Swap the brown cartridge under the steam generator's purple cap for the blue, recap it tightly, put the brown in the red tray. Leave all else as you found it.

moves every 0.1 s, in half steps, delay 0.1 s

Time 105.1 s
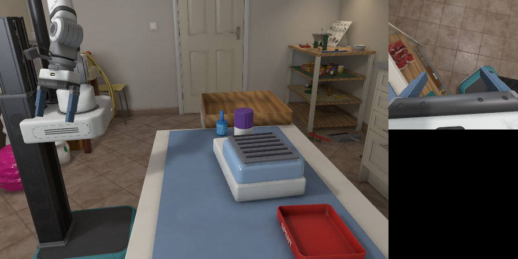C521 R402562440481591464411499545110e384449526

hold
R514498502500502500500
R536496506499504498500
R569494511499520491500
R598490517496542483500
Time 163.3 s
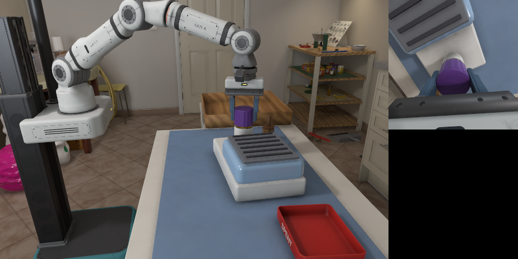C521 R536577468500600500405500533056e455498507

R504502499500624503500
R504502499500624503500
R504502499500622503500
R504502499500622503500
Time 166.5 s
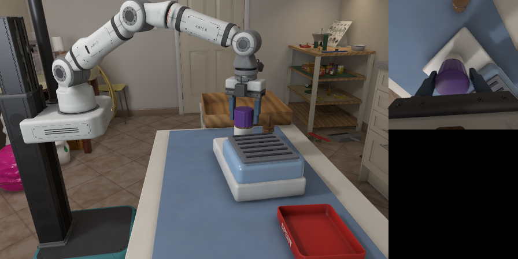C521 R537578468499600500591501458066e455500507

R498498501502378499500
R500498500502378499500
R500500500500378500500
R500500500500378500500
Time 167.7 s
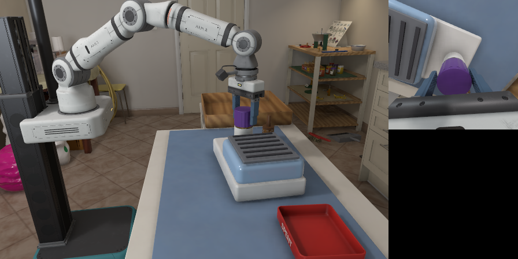C521 R537577468499600500436500576066e455500507

R500500500500378500500
R500498500502378499500
R500500500502378499500
R500498500500386500477
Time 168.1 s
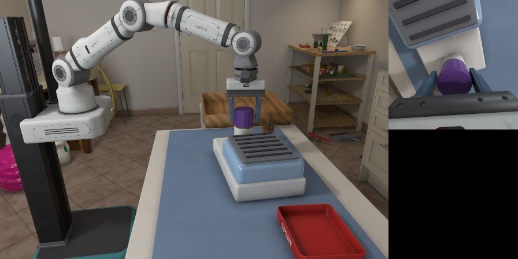C521 R537577468499600500400499497066e455499507

R500500500500428500500
R500500500500472500500
hold
hold
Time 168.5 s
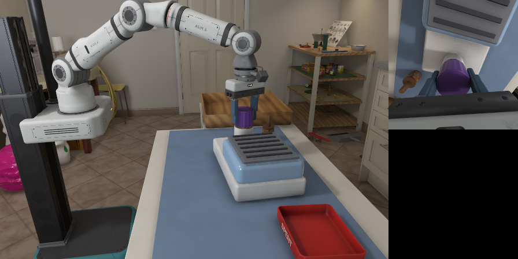C521 R536577468499600500411499455057e455499507

hold
R501500502500552500500
R501500502500602500500
R504500502500622500500
R504500502500624500500
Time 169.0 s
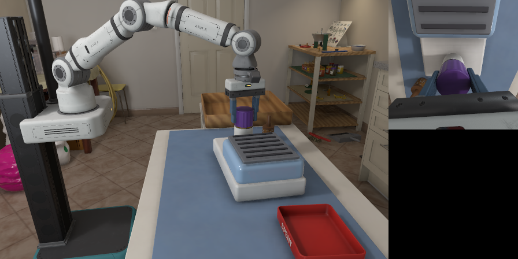C521 R536577468499600500401499488057e455499507

R504500502498624501500
R504500502498624501500
R504500502498626501500
R506500501498626501500
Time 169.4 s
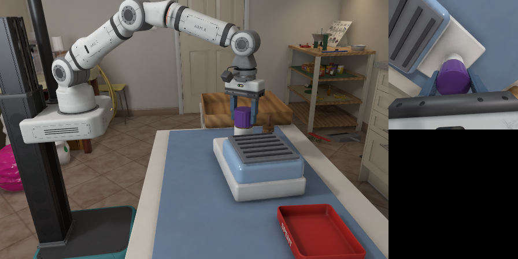C521 R536578468500600500428500570057e455499507

R506500501498624501500
R506500501498624501500
R506500501500626503500
R506500498500626503500
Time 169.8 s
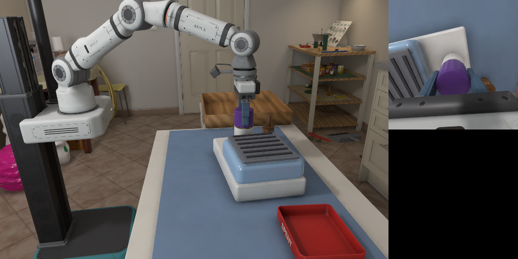C521 R536578468500600500510500599057e455498507

R506500498500624503500
R506500498498624501500
R505500497498624501500
R505500497498624501500
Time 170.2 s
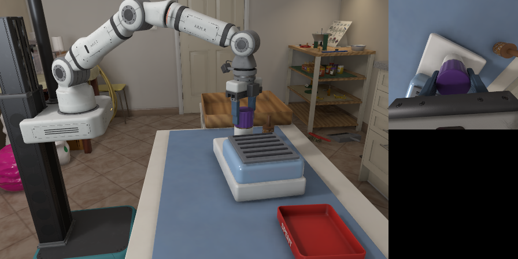C521 R536578469500600500584500554057e455499507

R503500498500626503500
R503500498500626503500
R502500496500624503500
R502500496500624503500
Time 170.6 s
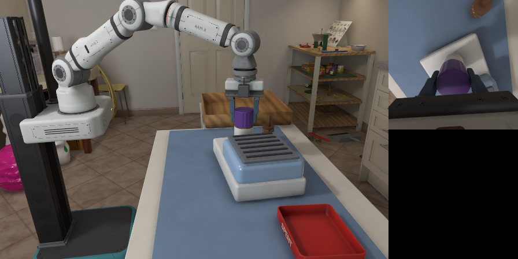C521 R536578469500600500594500467057e455499507

R500500497500626503500
R500500497500626503500
R502500499500624503500
R502500499500616503510
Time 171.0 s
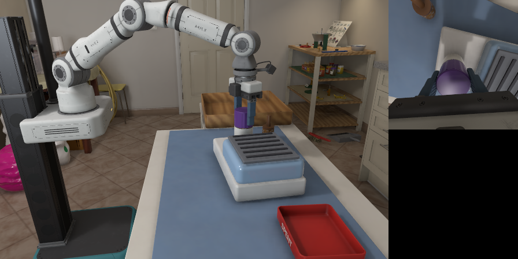C521 R536578468500600500532500405057e455499507

R500500500501574502500
R500500500501528502500
hold
hold
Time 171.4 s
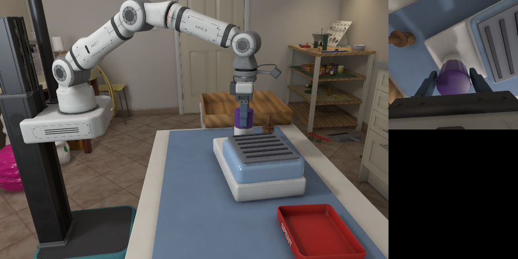C521 R537578468500600500478500402067e455499507

hold
R500500500500450500500
R500500500500400500500
R500500500500380500500
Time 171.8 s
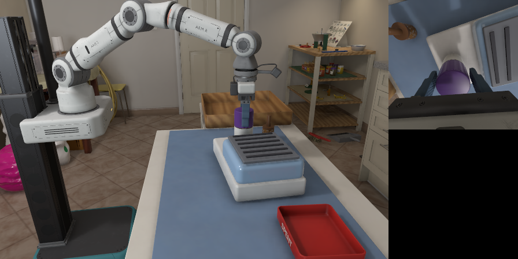C521 R537578468499600500502500400067e455500507

R500500500502378499500
R498498501502378499500
R498498501500378500500
R500498500500378500500
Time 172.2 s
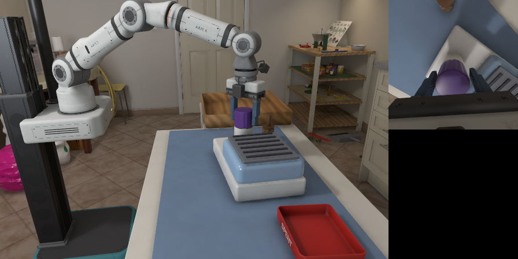C521 R536578468499600500579500439067e455499507

R500500500500378500500
R499500498502378499500
R500498500502378499500
R500500500500378500500
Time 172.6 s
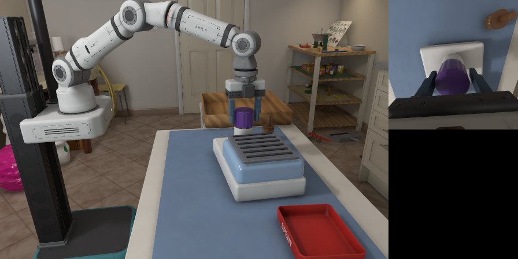C521 R536578468500600500597500524067e455499507

R500500500500378500500
R500500500500378500500
R500498500500378500500
R500500500500378500500
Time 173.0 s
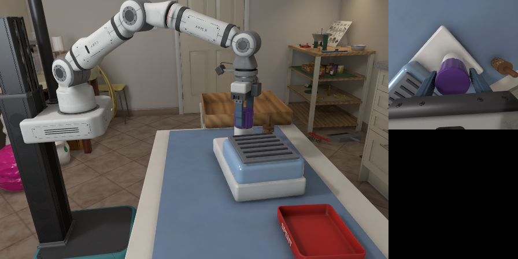C521 R537578468500600500542500591067e455499507

R500500500500376500500
R499500498500376500500
R500498500501378502500
R500498500501378502500
